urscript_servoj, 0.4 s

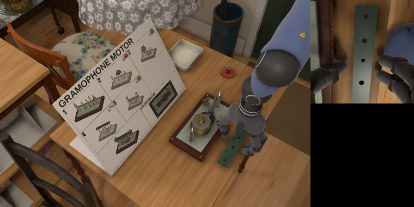R joints 124 26 -115 136 -63 14 10, 512 -62 27, 0 0 -100, -99 -12 0, 54, tips 0 -39 177, 15 38 179, -15 37 178. Torso joints 485. Base. Camera 361 431 882, 42 -40 -81, -73 -69 -4
servoj([2.1617, 0.4531, -2.0077, 2.3756, -1.0948, 0.2498, 0.1789])
rq_move(164)
set_thumb([0.000, -0.039, 0.177])
set_index([0.015, 0.038, 0.179])
set_middle([-0.015, 0.037, 0.178])
set_torso([0.485])
set_base([0.000, 0.000, 0.0000])

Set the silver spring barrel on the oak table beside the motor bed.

servoj([2.2065, 0.4656, -1.9788, 2.3732, -1.1064, 0.3140, 0.1777])
rq_move(162)
set_thumb([0.000, -0.040, 0.177])
set_index([0.015, 0.038, 0.178])
set_middle([-0.015, 0.038, 0.178])
set_base([0.000, 0.000, 0.0003])
